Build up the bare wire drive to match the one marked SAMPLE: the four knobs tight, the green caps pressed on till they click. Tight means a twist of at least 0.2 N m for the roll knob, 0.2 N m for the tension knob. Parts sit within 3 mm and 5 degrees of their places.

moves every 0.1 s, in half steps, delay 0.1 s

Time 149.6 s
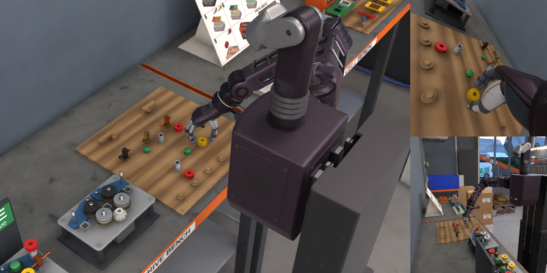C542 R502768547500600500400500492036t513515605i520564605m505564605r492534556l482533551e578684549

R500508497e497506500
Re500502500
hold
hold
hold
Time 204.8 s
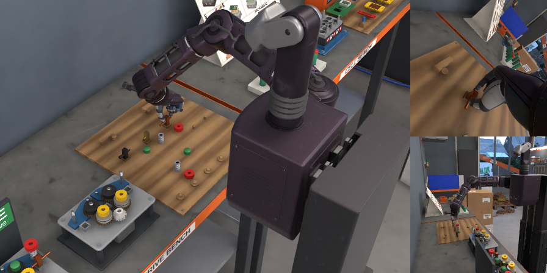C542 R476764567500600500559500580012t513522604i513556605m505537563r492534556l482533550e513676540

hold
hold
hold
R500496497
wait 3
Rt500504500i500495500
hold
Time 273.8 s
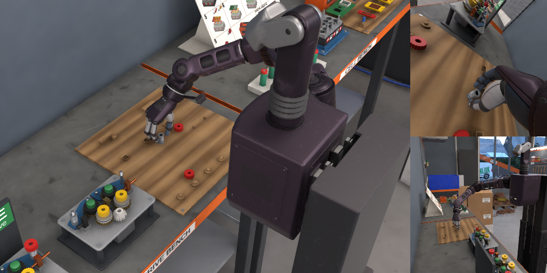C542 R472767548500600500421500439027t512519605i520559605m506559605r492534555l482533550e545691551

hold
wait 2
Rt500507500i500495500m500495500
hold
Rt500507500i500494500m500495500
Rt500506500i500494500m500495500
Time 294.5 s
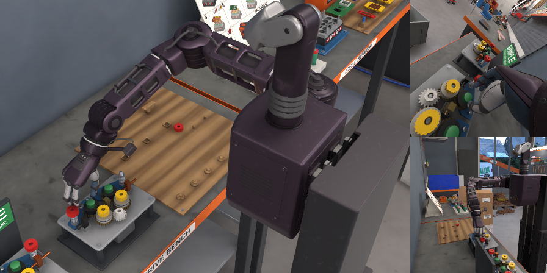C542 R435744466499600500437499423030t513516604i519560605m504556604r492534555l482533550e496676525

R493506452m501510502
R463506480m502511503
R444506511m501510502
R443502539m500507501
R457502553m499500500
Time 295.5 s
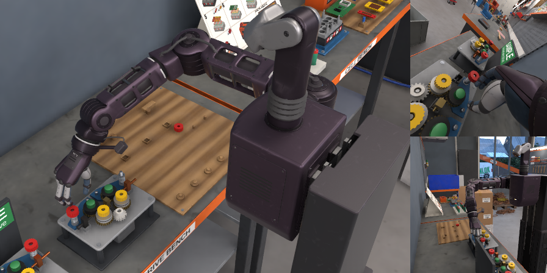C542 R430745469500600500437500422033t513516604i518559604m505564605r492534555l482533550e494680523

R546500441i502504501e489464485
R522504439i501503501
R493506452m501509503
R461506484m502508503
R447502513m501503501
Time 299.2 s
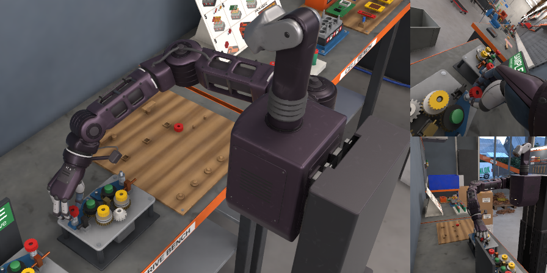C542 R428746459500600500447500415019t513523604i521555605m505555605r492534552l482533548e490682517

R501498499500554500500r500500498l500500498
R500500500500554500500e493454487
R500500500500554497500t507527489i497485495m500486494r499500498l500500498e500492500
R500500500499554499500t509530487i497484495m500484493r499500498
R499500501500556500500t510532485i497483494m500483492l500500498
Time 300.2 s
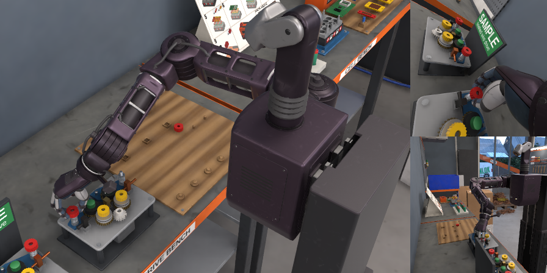C542 R428746459500600499401500485017t507524604i522553605m505556605r492535548l482535543e488677514

R500498500500520500500e497518497
R500498500500518500500t515533484i495483493r500501499
R500498500500520500500e499524496
R499498501501520499500
R500498503501520499500t517533484e498524491
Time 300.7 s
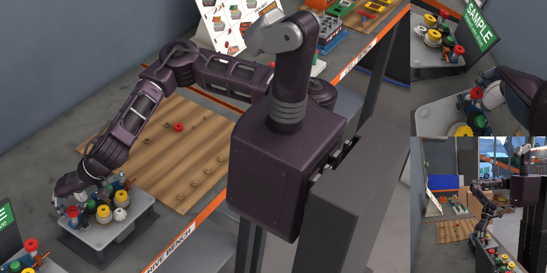C542 R428746459500600499400500502017t507524604i521553605m505555605r492536547l482535543e488681513

R501500499500494500500e500496500
hold
Rt518534483
hold
R501498499500502500500
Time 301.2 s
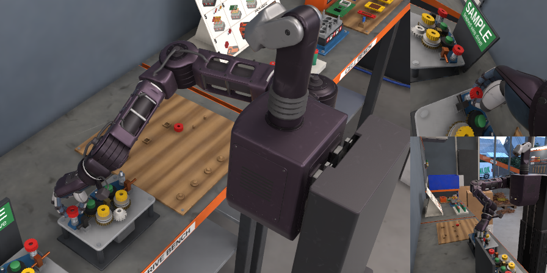C542 R428746459500600499400500502018t509524604i520553605m505555605r492536547l482535543e488681513

Rt512522492i498489496m500490496
Rt502504499i500498499m500498499e501508501
R501496499t500498500i500502500m500502500
Rt500496500i499504500m500503500e504514504
R501494499t502492500i500508500m500507500r500499501l500500501
Rt504491500i499509500m500508500l500499503
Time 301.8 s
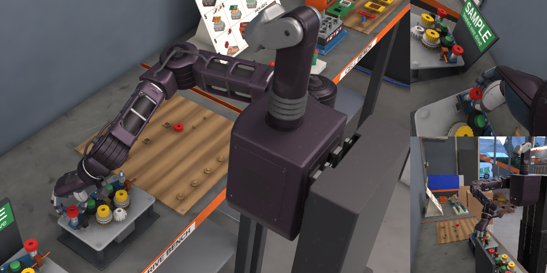C542 R428745459500600499400500503023t508521604i521556606m505558605r492536547l482535543e488683514

R503490500t504495500i499506500m500504500r500499505
R504476504i499502500r500499504l501499504
R513466520t501501501l500500503
R530470554500498500500r500499504
R546480580500494500500r500500504l500500501
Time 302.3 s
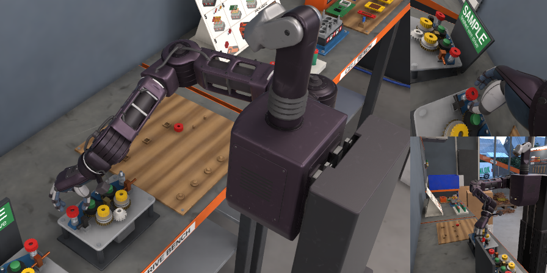C542 R429741460500600499400500503037t512514604i520564605m505564605r492534551l482534548e489681516

R556494596500490500500
R557502600500486500500l501499502
R556506598501486499500l500500501e587490580
R556506598501486499500l500500501e591484572
R556506598501484499500e591482563
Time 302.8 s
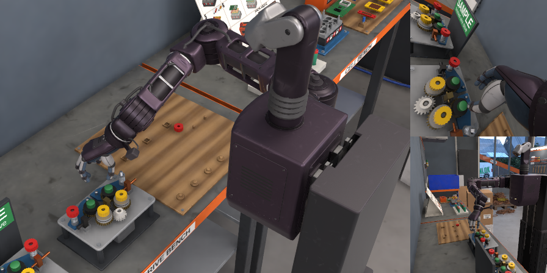C542 R441739483499600499400499495036t512515605i520564605m505564605r492534555l482533550e507679536

R556508598500484500500
R556506598500486500500
R557506597500486500500
R557506597501486499500e588474528
R556506598501486499500e581468520
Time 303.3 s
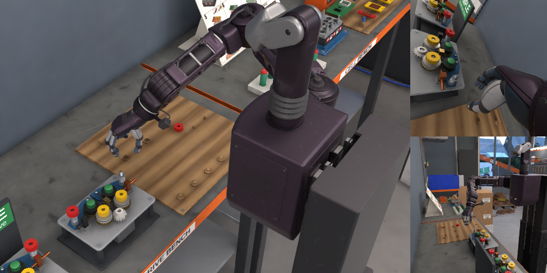C542 R455741508499600499402499482036t512515605i520564605m505564605r492534555l482533550e531675549

R554506600501486499500
R554506600501484499500
R554506597501484499500
R554506597500484500500
R556506596500484500500
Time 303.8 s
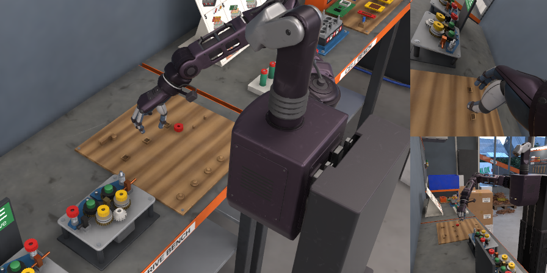C542 R469743533500600500405500470036t512515605i520564605m505564605r492534555l482533550e550671552

R556510598501484499500
R554514597503484500500
R549530585503484500500
R537552564501486501500
R523568539500488500500e487536498
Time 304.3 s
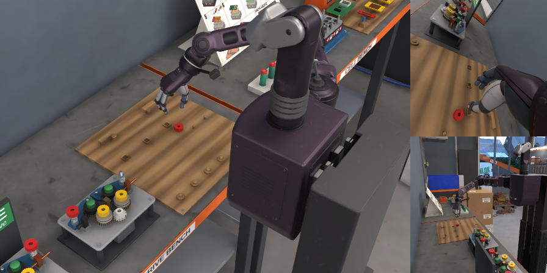C542 R482747556500600500409500458036t512515605i520564605m505564605r492534555l482533550e562679552

R511568517e482530498
R503556503501496499500
R500538497
R499522496
hold
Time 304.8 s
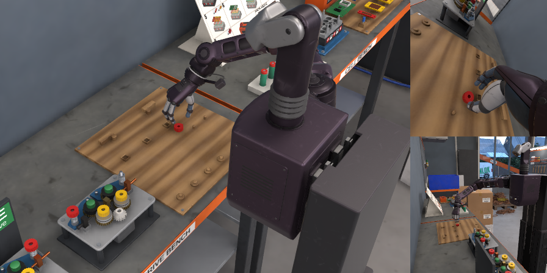C542 R485761562500600499412500453036t512515605i520564605m505564605r492534555l482533550e558686552

hold
hold
hold
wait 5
R497508500
R496520498
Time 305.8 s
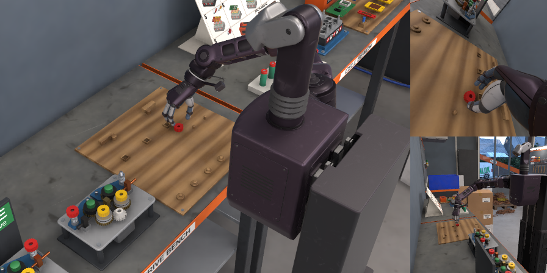C542 R485762562500600500412500453036t512515605i520564605m505564605r492534555l482533550e558687552

R496530498
R497532497
R499526499
R500516497
R500508497
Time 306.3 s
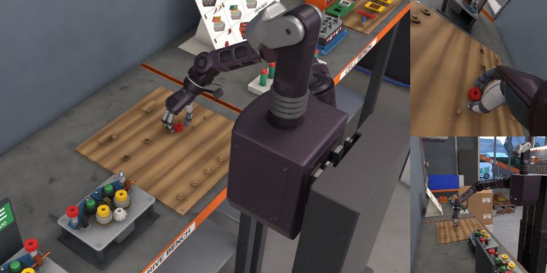C542 R484769562500600499412500453036t512515605i520564605m505564605r492534555l482533550e555691551

hold
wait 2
Rt501506500i500494500m501495500
hold
Rt500506500i500494500
Rt500506499i500494499m500495500
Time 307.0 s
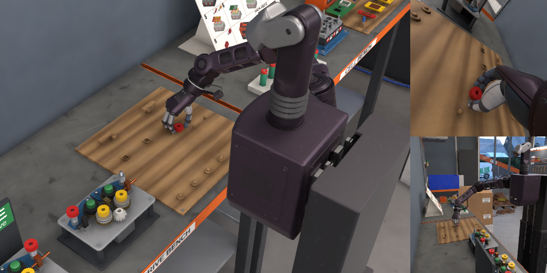C542 R484770562500600500412500453028t513519605i520560606m506560605r492534555l482533550e555692551

Rt500505500i500494500
Rt500500499i500499500m500495500
Rt500504499i500499500m500499500
Rt501509498i499497499m500498499r500500499l501500499
Rt501514496i499495498m499497498r500500497l501500498
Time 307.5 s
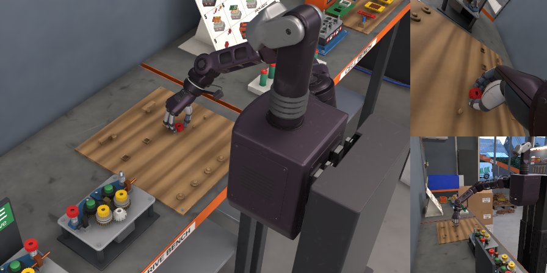C542 R484770562500600500412500453023t512520605i520556606m506556606r492534555l482533550e555692551

Rt501513497i499494498m499495498
R500488497i499493498m500494498l500500498
R500468497r500500498l500500498
R495440488503498500500m500494498r500500498e512462508
R488416473500496500500r500500498l500500498e515450508
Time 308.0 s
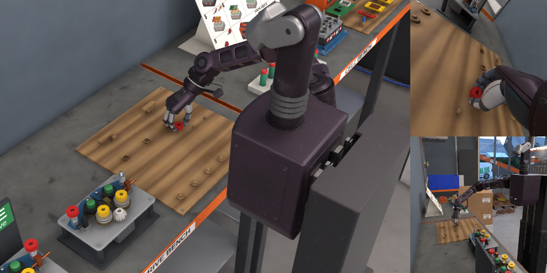C542 R484767562500600500412500453021t513523604i520556605m506557605r492534552l482533547e556691551

R479412448500492500500e511446506
R465428421500488500500r500500498l500501498
R456450402500484500500
R450462393499484499500
R451466390499484499500r500501498l500501499
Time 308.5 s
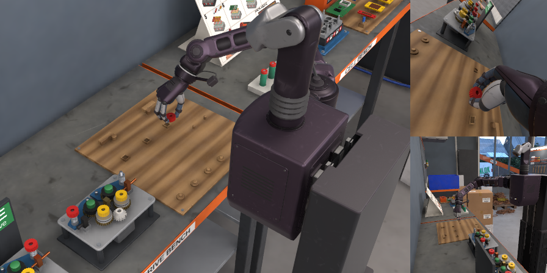C542 R478750549500600501416500446021t513523604i520556605m505556605r492534549l482534544e556680553

R451466390500484500500
R452466389499484501500
R451466390499484501500e430466489
R452468389500484500500t500512497r499501499l500500499e423464484
R451468390500486500500e420464478
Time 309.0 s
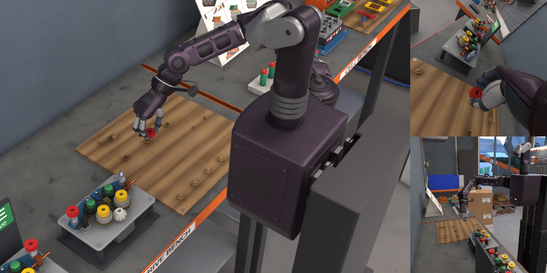C542 R466742522500600500424500435021t513523604i520556605m505556605r492535548l482535543e542674552

R453474393500486500500e422476474
R455482398500486500500e418480467
R461494411499488501500e430486469
R468506427499492501500
R479516451
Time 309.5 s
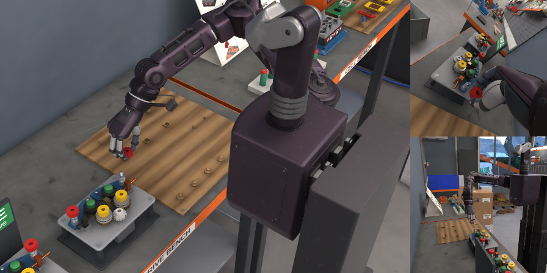C542 R454737498500600501432501427020t512523604i520556605m505556605r491536547l481535542e522667545

R491520473500498500500
R498516489
hold
hold
hold
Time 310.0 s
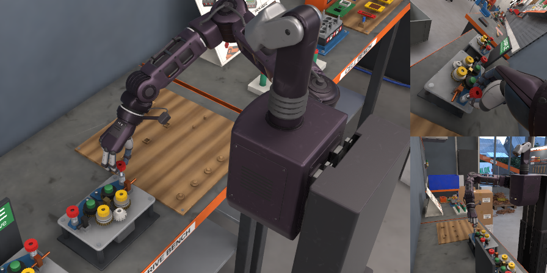C542 R452741491500600500433500425020t512523604i520556605m505556605r491536547l481535542e516668542

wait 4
R500502497
R500506497
R503510497
R503512497
R503512497
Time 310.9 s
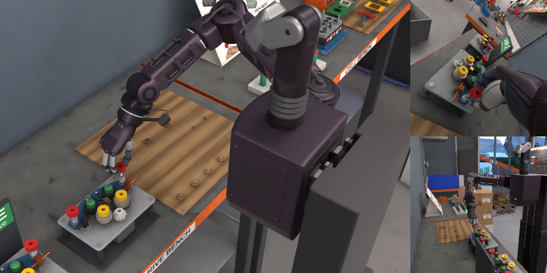C542 R452742491500600500433500425020t512523604i520556605m505556605r491536547l481535542e516669542

R503512497
R500510497
R500508497
hold
hold
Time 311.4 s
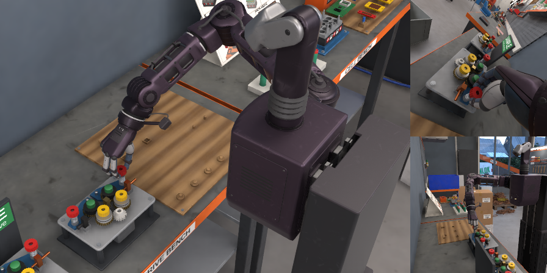C542 R452744491500600500433500425020t512523604i520556605m505556605r491536547l481535542e516671542

R501498501t501508498i500495499m500496499
R503496503t500502500i500499500m500499500
R507496507t500498500i500501500m500501500
R508496512t500496500i499503500m500503500
R496498528t500493500i499504499m500504499r500500501l500500501
R486498543i499502499m500502499r500500503l500499503
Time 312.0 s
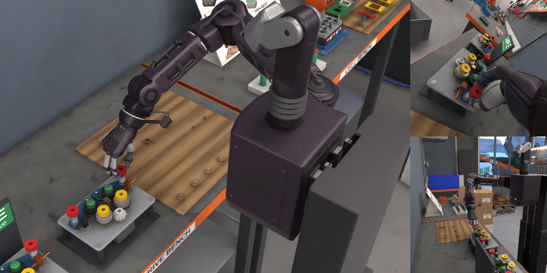C542 R452744492500600500433500425027t512522604i520561606m505561606r491536547l481535542e517671543

R492500548m500501499r500499503
R511500536i499494499m499500500r500499505l500499503
R536500510i499493499m500499500e529488514
R550498484i500494499r500500503l501498503e526472511
R554500458i501495500
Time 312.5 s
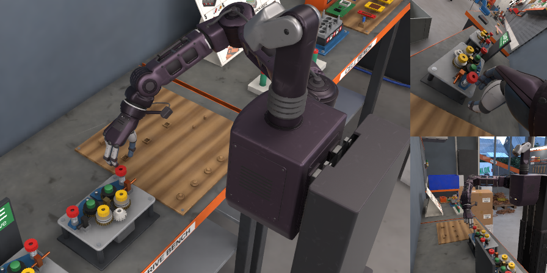C542 R453744501500600500433500426035t512516604i518565605m505563605r491534552l481534546e522673545

R543500441i503501501r500500502l501499502
R518504440i502503501m501504501
R489506453i501502501m501510504l500500501
R461506484i500502501m501511504r500500501
R447504513m501511503
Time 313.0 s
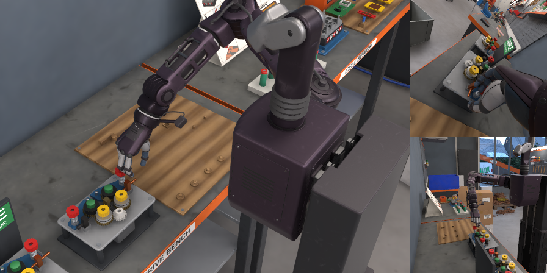C542 R460743491500600500433500426030t512516605i520561605m505557603r491534555l482532549e521667544

R449500539i500501500
R461502549
R487500548m499497499
R511500536i498492499m499495499
R536500510i499492499e529484514
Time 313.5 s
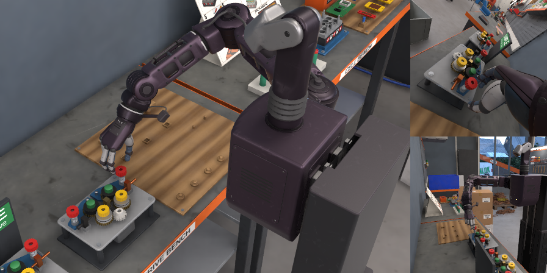C542 R451744498500600500434500425039t512516604i521569606m506567606r491534555l482532550e519674544

R552500482i499493499
R554498458
R545500442
R519504441i502503501m502503501
R491506452i501503501m501510503
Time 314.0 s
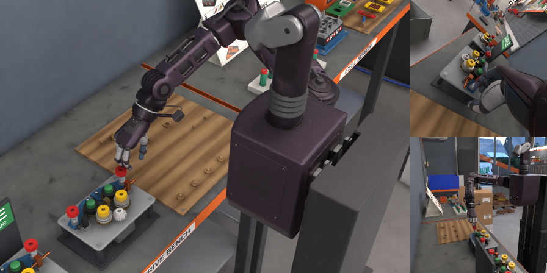C542 R460743497499600500432499426028t512516604i519559605m504554603r491534555l482532550e524669546

R461506481m502511503
R446504512i500502500m502511503
R446500539m500509502
R458502552m499502500
R485500549m499498500
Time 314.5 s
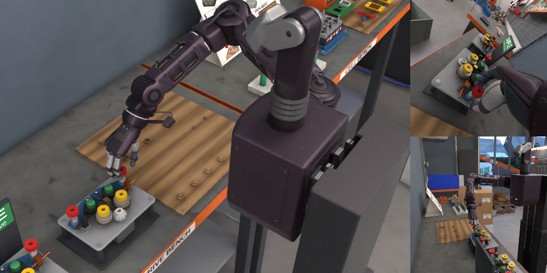C542 R453744493500600500434500425038t512516604i521565606m507568606r491534555l482532550e518672543

R513502534i498493499m499495499e521500511
R539500507i499493499m499495499e529484514
R550498481
R550498457
R540500444
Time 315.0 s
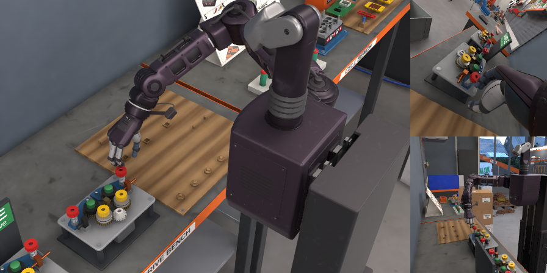C542 R456744500500600500433500426032t512516604i518558604m505563605r491534555l482532550e523672546

R519504441i502503501m501504501
R490506454i501503501m501510503
R462506483m502511503
R446504512m501511503
R445502537m500509502
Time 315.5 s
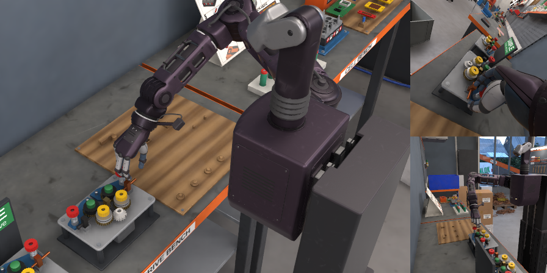C542 R459744491500600500433500425032t512516605i520562605m506559604r491534555l482532550e519669544

R457504553m499501501
R484502550m499498500
R511500536i498492499m499495499
R538498506i499493499m499495499e529484514
R552498479e522472509
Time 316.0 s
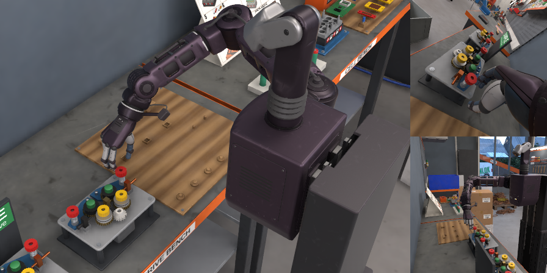C542 R452745501500600500433500425037t512516604i520564606m506566606r491534555l482532550e521675545

R551500455e511468503
R539502442e492472494
R518504440i501503501m501504501
R489506453i501503500m501511503
R462506483m502511503
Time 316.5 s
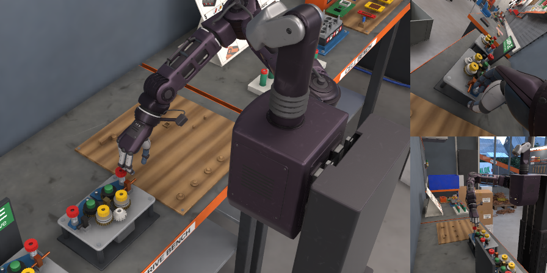C542 R461744493499600500433500426029t512516604i520560605m505555603r491534555l482532550e522668545

R447504513i500501500m501510502
R447502540
R458502555
R484500550m499497500
R511500536i498492499m499495499
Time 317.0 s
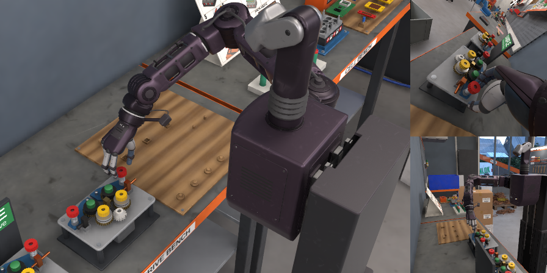C542 R451745496500600500434500425040t512516604i521569606m506568606r491534555l482532550e518674543

R538500506i499494499e529486514
R552498479i500497500e522472509
R553500454m500499500
R543500438i502504501
R521504437i501504501
